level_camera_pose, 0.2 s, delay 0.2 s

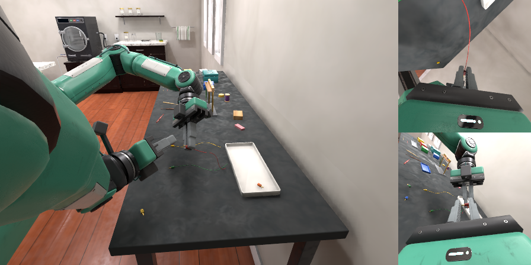R -82 276 451, 55 9 83, 63 -70 -34, 20. L -28 300 478, 3 56 -83, 62 -66 -42, 7. Camera 436, 0 48 88, 100 1 0
R480569363555509583563430466020 L493575370503556417562434458007

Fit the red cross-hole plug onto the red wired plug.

R482570364551508585561426470018 L493575370503556417562434458000
